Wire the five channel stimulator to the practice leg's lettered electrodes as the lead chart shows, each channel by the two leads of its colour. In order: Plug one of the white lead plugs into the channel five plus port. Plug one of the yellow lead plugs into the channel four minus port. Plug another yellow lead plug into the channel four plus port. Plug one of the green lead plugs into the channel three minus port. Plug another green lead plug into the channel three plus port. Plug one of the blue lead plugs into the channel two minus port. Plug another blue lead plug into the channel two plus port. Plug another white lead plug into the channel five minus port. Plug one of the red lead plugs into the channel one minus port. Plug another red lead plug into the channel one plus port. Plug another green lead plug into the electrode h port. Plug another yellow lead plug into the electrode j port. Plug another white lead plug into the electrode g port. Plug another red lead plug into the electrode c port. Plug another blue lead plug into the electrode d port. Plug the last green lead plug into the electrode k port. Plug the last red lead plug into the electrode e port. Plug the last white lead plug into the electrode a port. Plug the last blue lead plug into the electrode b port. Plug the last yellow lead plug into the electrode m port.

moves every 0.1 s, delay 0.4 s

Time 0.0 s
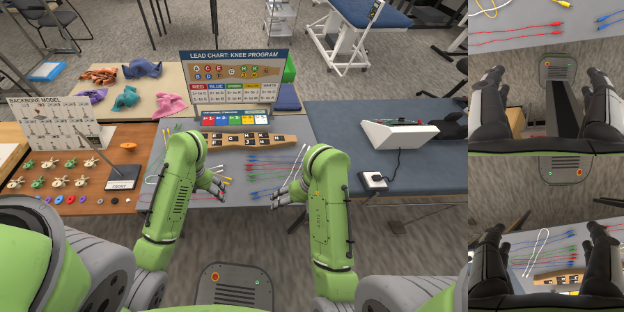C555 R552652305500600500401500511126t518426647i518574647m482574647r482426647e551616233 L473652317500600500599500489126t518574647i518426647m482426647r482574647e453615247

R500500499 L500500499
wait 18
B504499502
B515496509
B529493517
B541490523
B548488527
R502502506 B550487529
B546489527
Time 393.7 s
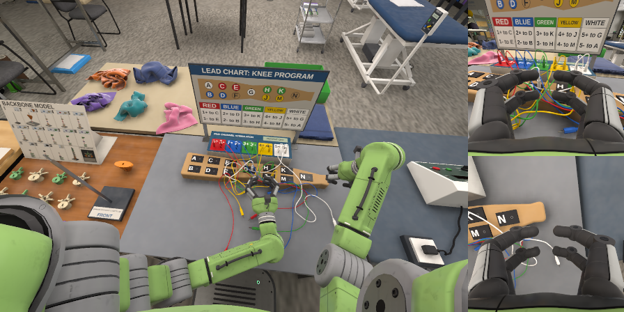C555 R603664335508597525596500471020t519483631i518518631m482518631r482482630e562625256 L529666339495504600600500505020t518518631i518482630m482482631r482517631e460647251

L505503477466504501500
L501505475466504501500
L497507473466503502500
L493508469465503502500
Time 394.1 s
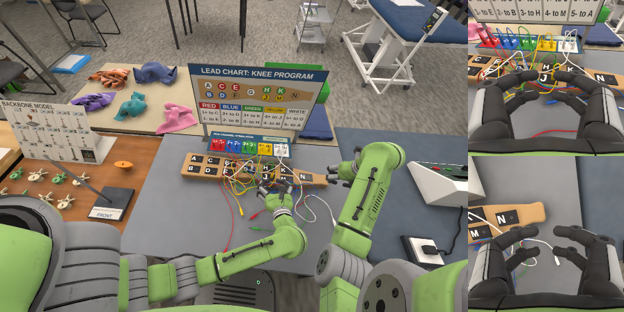C555 R603664335508597525596500471020t519483631i518518631m482518631r482482630e561625255 L539666332498546589600504500020t518518631i518482630m482482631r482517631e466645253

L489510466465503502500
L483512462466503502500
L479514459468503502500
L476514460474502502500
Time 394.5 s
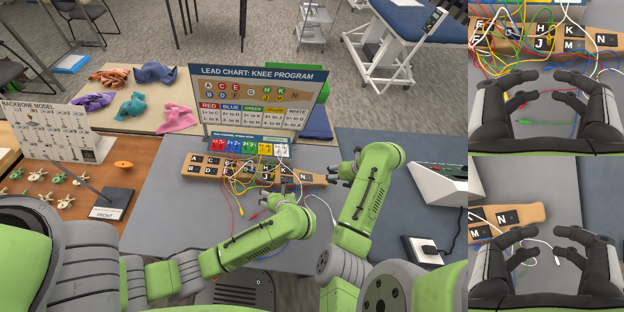C555 R603664335507597525596500471020t519483631i518518631m482518631r482482630e561625255 L539669320501582557600504492020t518518631i518482630m482482631r482517631e470641255

L476512464481501502500
L478511471489500501500
L482509479495500501500
L488506489
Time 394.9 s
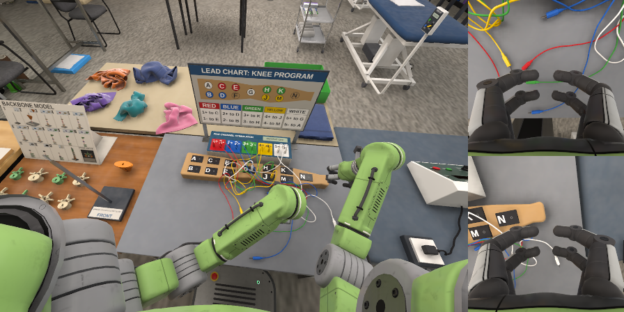C555 R603664335507597525596500471020t519483631i518518631m482518631r482482630e561625255 L533675302501599514599501484020t518518631i518482630m482482631r482517631e469638257

hold
hold
hold
L499500499
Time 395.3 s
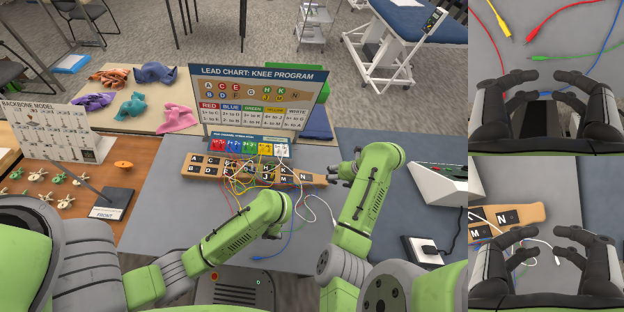C555 R603664335508597525596500471020t519483631i518518631m482518631r482482630e562625255 L525679291501600500599499483020t518518631i518482630m482482631r482517631e462639254

hold
L499500498
hold
hold
hold
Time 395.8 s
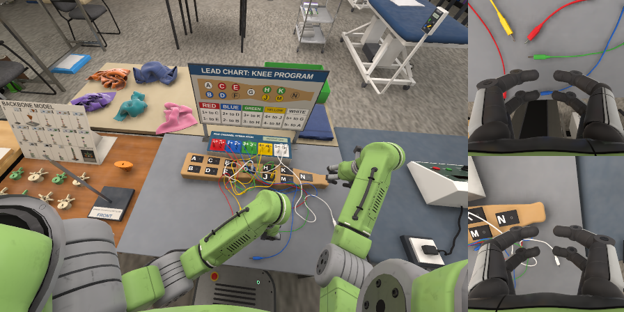C555 R603664335508597525596500471020t519483631i518518631m482518631r482482630e561625255 L525679291500600500599500483020t518518631i518482630m482482631r482517631e461639253

B498504500
B494515500
B489530500
B484543500
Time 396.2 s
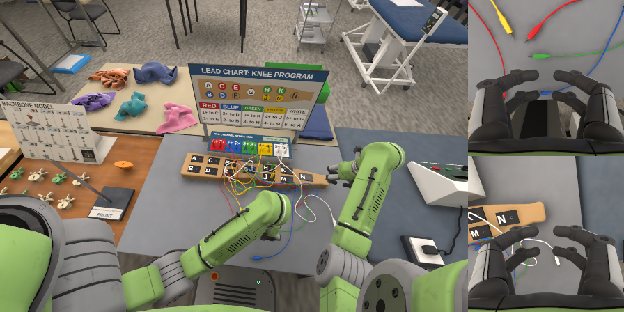C555 R603664335508597525596500471020t519483631i518518631m482518631r482482630e561625255 L525679290500600500599500483020t518518631i518482630m482482631r482517631e461639253

B481550500
B481550500
B483543500
B488530500
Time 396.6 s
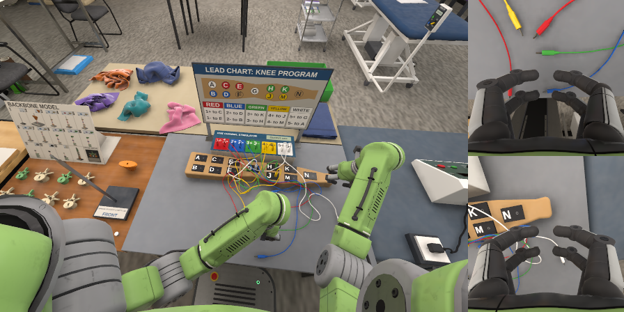C555 R601664334507597524596501471020t519483631i518518631m482518631r482482630e560624255 L522679290499600500599501484020t518518631i518482630m482482631r482517631e459639253

B494515500
hold
hold
hold
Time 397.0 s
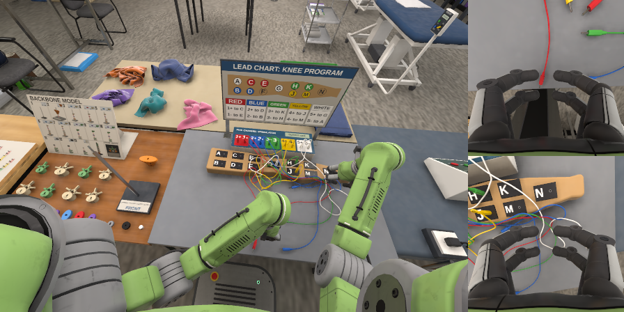C555 R605663335508597525596499471020t519483631i518518631m482518631r482482630e566625256 L526679291501600500599499483020t518518631i518482630m482482631r482517631e466639254

hold
hold
hold
hold
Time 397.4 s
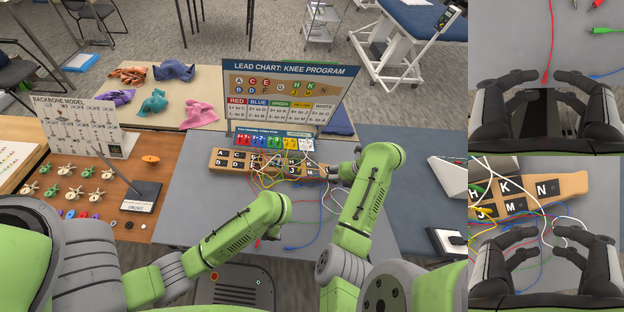C555 R603664335507597524596500471020t519483631i518518631m482518631r482482630e560625255 L524679290500600500599500483020t518518631i518482630m482482631r482517631e460639253

hold
hold
hold
L500513497500506500500
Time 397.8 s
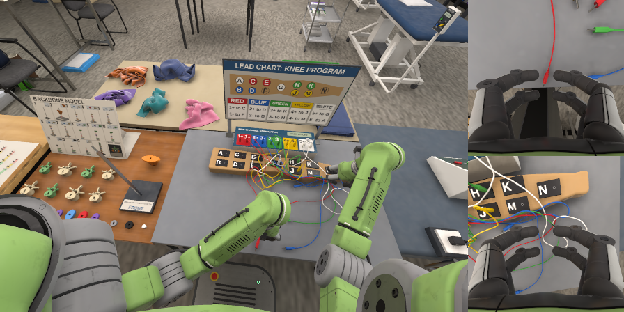C555 R604663335508597525596500471020t519483631i518518631m482518631r482482630e562625255 L525679290500600500599500483020t518518631i518482630m482482631r482517631e461639253

L501526496500513500500
L501532495500516500500
L502531496500514499500
L501525497500509499500
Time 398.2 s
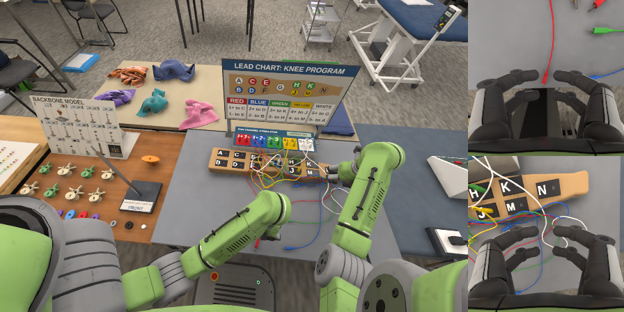C555 R603664335507597525596500471020t519483631i518518631m482518631r482482630e561625255 L525680290500600500598500483020t518518631i518482630m482482631r482517631e461639253

L500518499
L499512499
L499508499
L499505499
